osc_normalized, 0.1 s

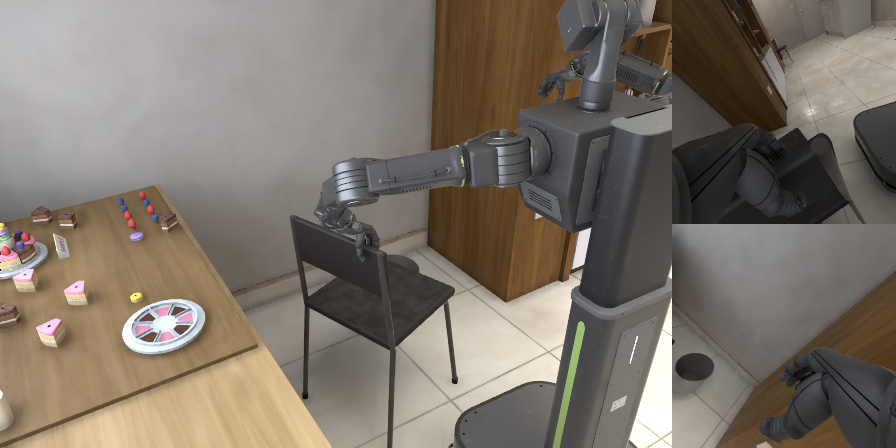R 549 -390 1058, 17 1 -99, 98 9 17, 49, tips 13 8 105, 17 70 105, 3 71 106, -10 71 102, -23 73 91. L 438 334 773, -19 -8 -98, -39 92 1, 43, tips 13 -11 104, 18 -67 106, 3 -67 105, -10 -68 102, -24 -68 91. Base. Camera -752 966 1642, 79 -36 -50, -44 -90 -5

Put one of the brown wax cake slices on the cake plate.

[0.000, 0.000, 0.000, 0.000, 0.000, 0.000, -0.22, 0.000, 0.000, 0.000, 0.000, 0.000, 0.000, 0.000, 0.000, 0.000, 0.000, 0.000, 0.000, 0.000, 0.000, 0.000, 0.000, 0.000, 0.000, 0.000, 0.000, 0.000, 0.14, 0.000, -0.013, 0.000, 0.000, 0.015, 0.000, 0.000, 0.015, 0.000, 0.000, 0.015, 0.000, 0.000, 0.020, 0.000, 0.000, 0.000, 0.000]
